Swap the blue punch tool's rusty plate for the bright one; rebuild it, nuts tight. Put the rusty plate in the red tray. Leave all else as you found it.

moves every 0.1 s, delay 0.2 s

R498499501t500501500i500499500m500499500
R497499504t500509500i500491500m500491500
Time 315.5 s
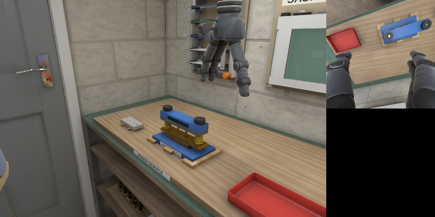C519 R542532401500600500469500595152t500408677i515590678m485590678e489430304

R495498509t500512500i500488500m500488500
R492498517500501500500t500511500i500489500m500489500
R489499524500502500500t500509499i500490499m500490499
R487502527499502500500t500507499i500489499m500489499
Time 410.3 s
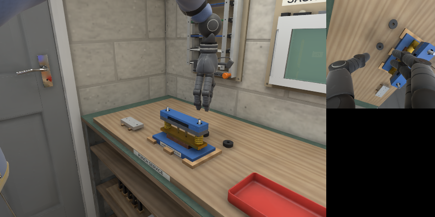C519 R539558440500600499455499411057t500459676i515540678m485539678e495449340

R468490474499514501500e497484470
R467496473499513501500e497485471
R470501477499512501500e502494475
R475506481499510501500e507503479
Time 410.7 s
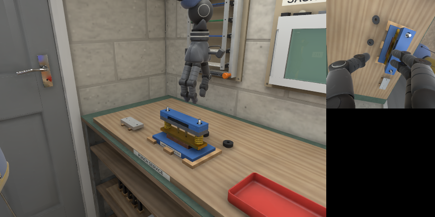C519 R528550431499600499436499423057t500459676i515540678m485539678e494442328

R482514486499508501500e509509486
R488521491499506501500
R493523496500505501500
R496521499500504500500
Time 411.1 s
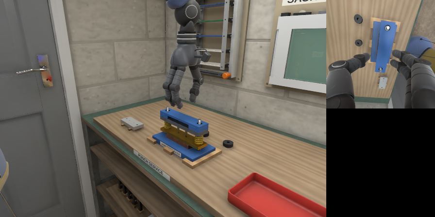C519 R517552422499600499425499434057t500459676i515540678m485539678e496441318

R498518500
R498516501500501500500
R499509501
hold
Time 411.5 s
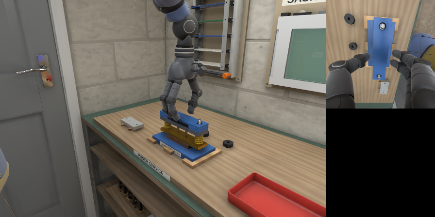C519 R516562421498600499422498438057t500459676i515540678m485539678e500446317

hold
hold
Rt500505500i500495500m500495500
hold
Rt500505500i500495500
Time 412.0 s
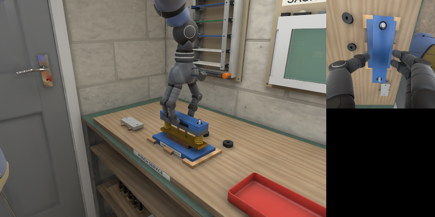C519 R516565421498600499421498439057t500460676i515540678m485539678e501448317

Rt500505500i500495500m500495500
Rt500505500i500495500m500495500
Rt500505500i500495500
Rt500501500i500495500m500500501
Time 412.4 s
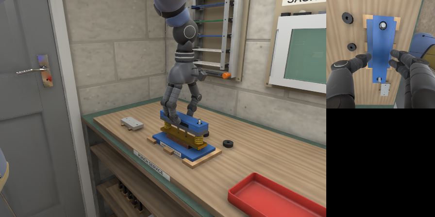C519 R516565421498600499421498438046t500465677i515534678m485534678e501448317

Rt500505499i500497499m500497499
Rt500515495i500489497m500488497
Rt500526491i500482494m500480494
Rt500528489i500479493m500479493
Rt500528489i500478493m500478493
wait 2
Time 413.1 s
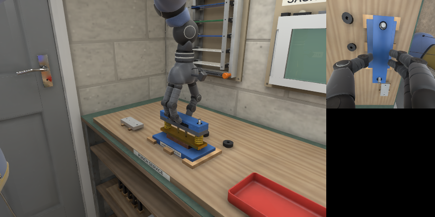C519 R516565421498600499421498438038t500470676i515530678m485530678e501448317

R498490501
R499481501
R499472501
R500466501e489484500
R505470504e490486505
R510480507e494493510
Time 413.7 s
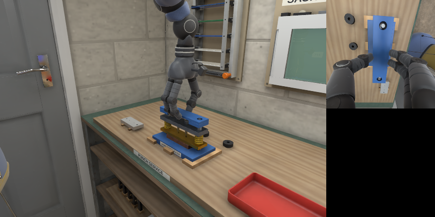C519 R516558421498600499421498438038t500470676i515530678m485530678e498443316

R516493510e499502515
R521503513e502508518
R530511518e504514526
R537515522e505519533
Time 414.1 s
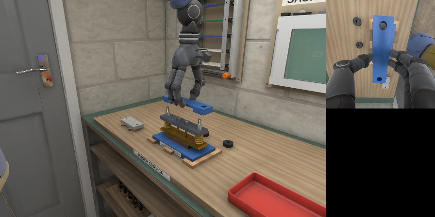C519 R520552423498600499421498438038t500470676i515530678m485530678e496442319

R544520526e505524540
R549522528e504528546
R551523529500500499500e501531551
R551522529e499535554
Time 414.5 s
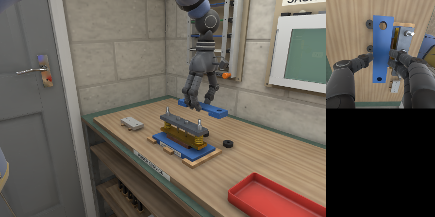C519 R536559432497600498421497438038t500470676i515530678m485530678e498449332

R547520527e497538555
R541519524e495539552
R531518518e495535543
R523519513500500499500e496535533
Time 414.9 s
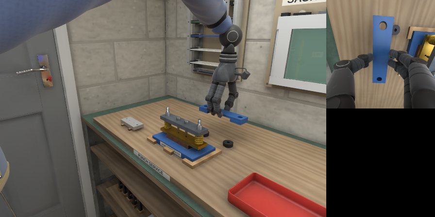C519 R558570444496600498421496438038t500470676i515530678m485530678e498463354

R513523507e500530521
R505526504e504525510
R500521500e505517503
R499513500
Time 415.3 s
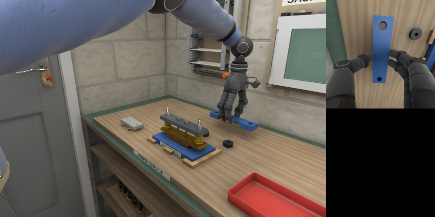C519 R569580450496600498421496438038t500470676i515530678m485530678e496476368

R498508499
R499504500
R499500499
hold
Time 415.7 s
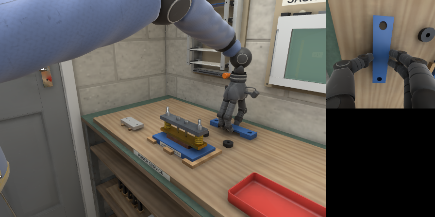C519 R569588450497600498421496438038t500470676i515530678m485530678e498480368

hold
hold
R499497500
hold
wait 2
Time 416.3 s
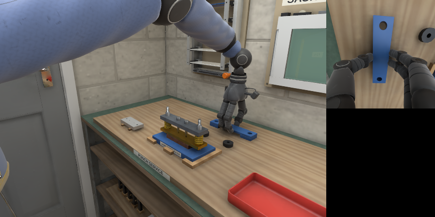C519 R569588450497600498421497438038t500470676i515530678m485530678e498480367

R498496500
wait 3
R499500500t500519494i500484496m500484496
R499502500t500506499i500495499m500495499
Rt500499500i500501500m500501500
Rt500498500i500502500m500502500
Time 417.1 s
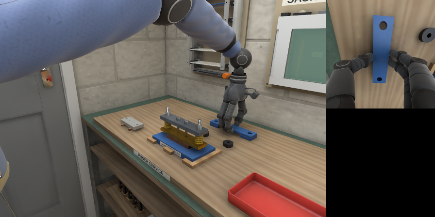C519 R569588450497600498421497438038t500470676i515531678m485531678e498480367

Rt500497500i500503500m500503500
Rt500496500i500504500m500504500
Rt500492500i500507500m500507500
Rt500490500i500505500m500505500
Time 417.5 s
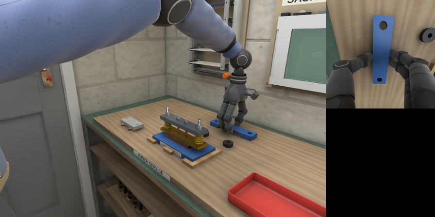C519 R569589450497600498421496438043t500467676i515533678m485533678e498481368

Rt500491500
Rt500494501
R498498500
R498496500
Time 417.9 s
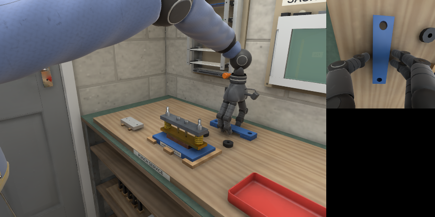C519 R569589450497600498421497438058t500458676i515539678m485539678e498481367

R499488500t500501500
R499479500t500503500
R497469499t500504500
R494464497500500499500
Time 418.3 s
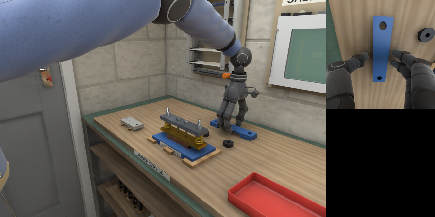C519 R569586450497600498421496438060t500456677i515539678m485539678e498480367

R487465493
R478471488
R469478484
R463483480
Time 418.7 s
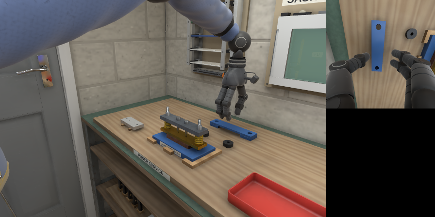C519 R566572448498600498421498438057t500459677i515539678m485539678e496470364

R455484475
R448482472
R445481470
R445481471500500501500e501479456
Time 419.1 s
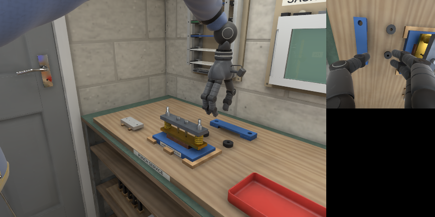C519 R546564438499600499421499438057t500459677i515539678m485539678e499455341

R450483474e499482463
R455485477e499487470
R464490482e500492478
R472496486
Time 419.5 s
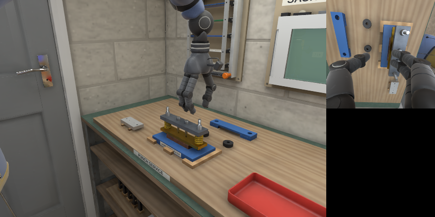C519 R527558427500600499421499438057t500459677i515539678m485539678e499447326

R480507490
R485516493
R491522497
R496524499
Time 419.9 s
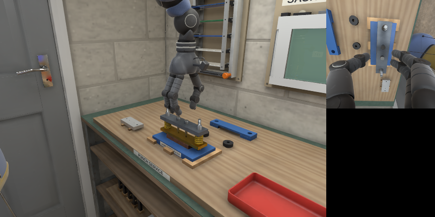C519 R517558422499600499421499438057t500459677i515539678m485539678e499445318

R498523500
R499519500
R499510501
hold
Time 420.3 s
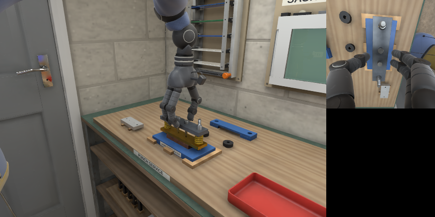C519 R516569421498600498421498438057t500459677i515539678m485539678e502450318

R498499501
hold
Rt500505500i500496500m500496500
Rt500506500i500495500m500495500
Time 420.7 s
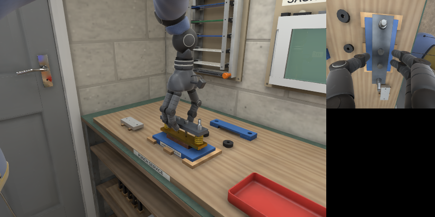C519 R515570421498600499421498438057t500459677i515539678m485539678e503452318

R500499500i500495500m500495500
Rt500506500i500495500m500495500
Rt500506500i500495500m500495500
R498499501t500506500i500495500m500495500
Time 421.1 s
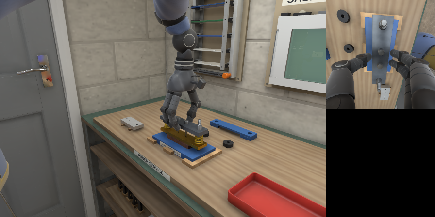C519 R516570421498600499421498438046t500466677i515534678m485534678e503452318

Rt500500499i500495500m500495500
Rt500507498i500496499m500496499
Rt500518494i500489496m500488496
Rt500528490i500482494m500481494
Rt500530488i500480493m500479493
Ri500479493
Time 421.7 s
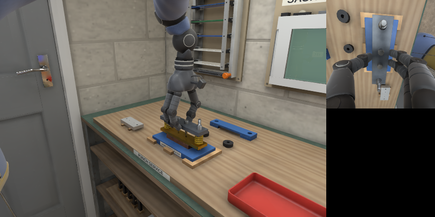C519 R516571421498600499421498438039t500468677i515530678m485530678e503452318

Rt500529489
R499497500m500479493
R499490500e497495500
R499481500e494490499
R498471501e492486498
R498463501e491485498
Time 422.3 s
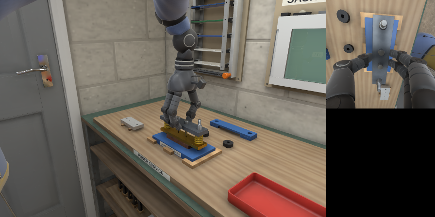C519 R516570421498600499421498438038t500470676i515530678m485530678e503452318

R499463501e490485499
R501468502e491487501
R506477507e493492508
R511485512e495497515
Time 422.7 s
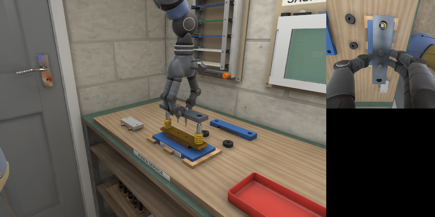C519 R515558421498600499421498438038t500470676i515530678m485530678e499445316

R517494517e497502522
R521499520e499506526
R521506521499500500500e501511529
R519511519e503515527
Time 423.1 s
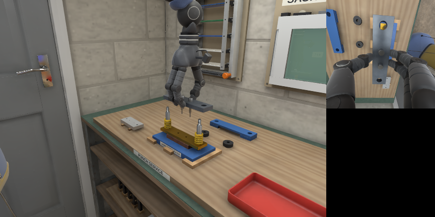C519 R520552425498600499421497438038t500470676i515530678m485530678e497443321

R513520514500500500500e506517519
R507525508e508518511
R502525502e509517506
R499518501e508514503
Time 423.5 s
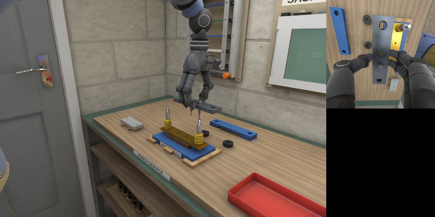C519 R529560433497600498421496438038t500470676i515530678m485530678e499450332

R498508500e505508502
Re502504501
hold
hold
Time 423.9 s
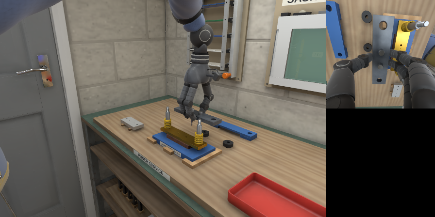C519 R530568433497600498421496438038t500470676i515530678m485530678e501453333

R499496501
hold
R503497500
R510499499
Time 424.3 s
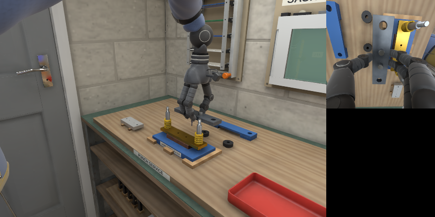C519 R530568434497600498421497438038t500470676i515530678m485530678e501454333

R520502497
R529505496
R532506496
R528506496
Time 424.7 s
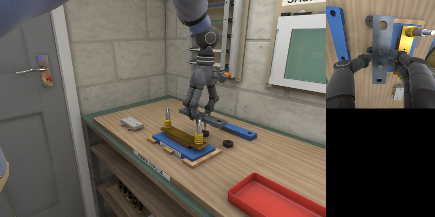C519 R536570433497600498421496438038t500470676i515530678m485530678e501455333

R520507497e503510507
R512511498e504511506
R505514500e505512505
R501514500e505512504
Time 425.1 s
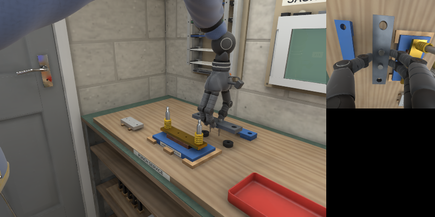C519 R548575431497600498421496438038t500470676i515530678m485530678e504460335

R498512500e504510504
R498509501e504510503
R498508501e504510503
R499509500e504510503
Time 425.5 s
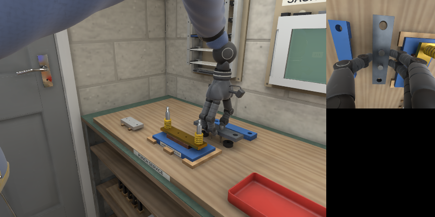C519 R548582431497600498421496438038t500470676i515530678m485530678e505463336

R499508500e503508504
R499504501e502507504
R498501501e501505503
Re501504503
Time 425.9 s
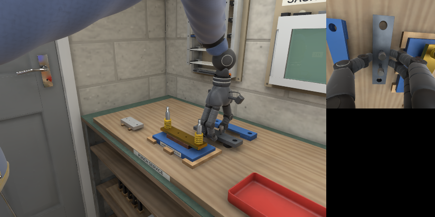C519 R548587431497600498421496438038t500470676i515530678m485530678e507466336

hold
hold
hold
R499496501
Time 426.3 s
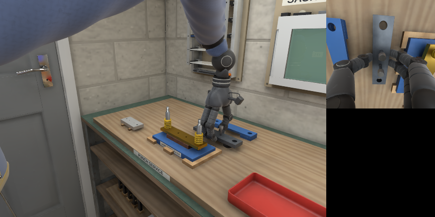C519 R548587431497600498421497438038t500470676i515530678m485530678e507467336

hold
hold
hold
R499498500t500525491i500481494m500480494
R498501500t500512497i500491498m500491498
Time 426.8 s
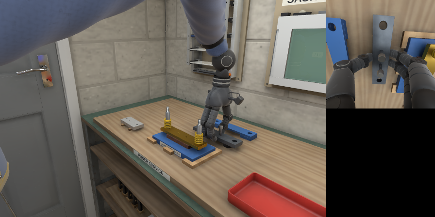C519 R548587431497600498421497438038t500470676i515530678m485530678e507467336

Rt500499500i500501500m500501500
R499501500t500498500i500502500m500502500
Rt500498500i500503500m500503500
Rt500497500i500504500m500504500
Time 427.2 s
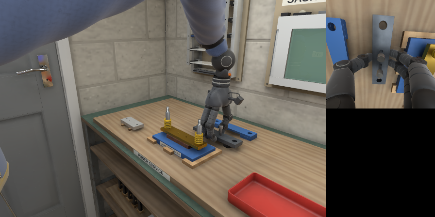C519 R548587431498600498421497438040t500468677i515531678m485531678e507467336

Rt500493500i500507500m500507500
Rt500493500
R498499500
Rt500498500
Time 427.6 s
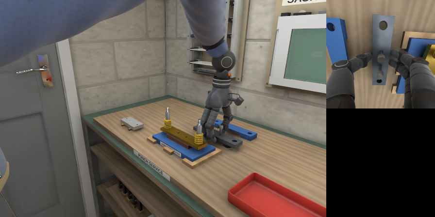C519 R548588431497600498421497438048t500464677i515535678m485535678e507467336

hold
R499497501
R499491501
R499483500
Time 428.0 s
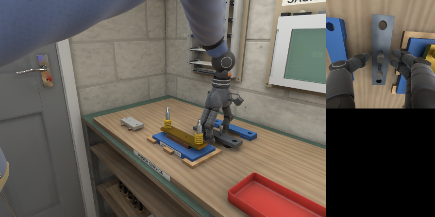C519 R548588431497600498421497438057t500460677i515539678m485539678e507467336

R499471500
R499463500
R498462500
R496467500500500499500
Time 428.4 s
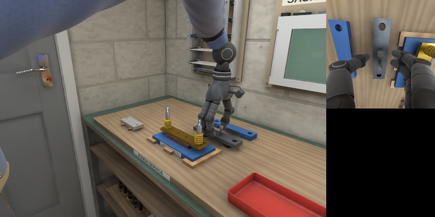C519 R548579431497600498421497438057t500460677i515539678m485539678e505464335

R489475498
R482482495
R474490492e499491487
R467496491e500493484
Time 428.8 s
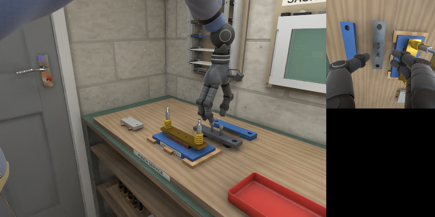C519 R545567430498600498421498438057t500460677i515539678m485539678e502456333

R459498489e502495480
R456499487e502496478
R458500488e502497481
R465504490e503501486
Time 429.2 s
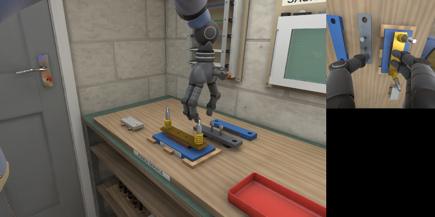C519 R531565425499600499421498438057t500460677i515539678m485539678e502452325

R473511493500500501500e506506492
R480520495e508512496
R488525498e509516500
R494526500e509517503
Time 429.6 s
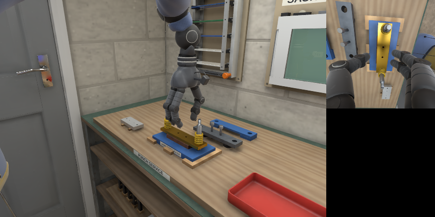C519 R517570421499600499421498438057t500460677i515539678m485539678e503452318

R498522500
R499517500
R499510500
hold
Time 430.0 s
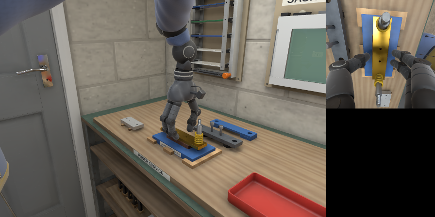C519 R515580421498600499421498438057t500460677i515539678m485539678e506456319

hold
hold
R500499501t500505500i500495500m500495500
hold
R499499501500501500500t500505500m500495500
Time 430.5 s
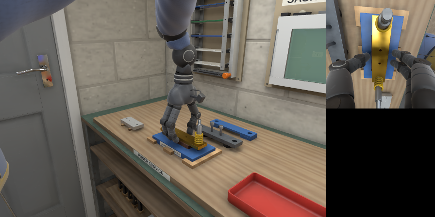C519 R515581421498600499421498438057t500460677i515539678m485539678e507458319

R499499501t500505500i500495500m500495500
Rt500505500i500495500m500495500
Rt500505500m500495500
Rt500499500i500495500m500495500
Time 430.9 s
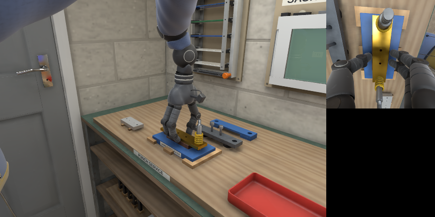C519 R516581421498600499421498439044t500466677i515533678m485533678e507458319

Rt500505498i500497499m500496499
Rt500516495i500489497m500488497
Rt500527490i500482494m500481493
Rt500529489i500480494m500479493
Ri500479494m500478493
R498497500
R498491500
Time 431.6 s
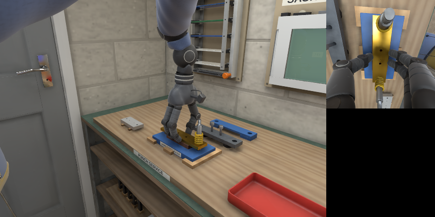C519 R516582421498600499421498439038t500469676i515530677m485530678e507459319

R499484501
R499474501
R499469501
R499465501
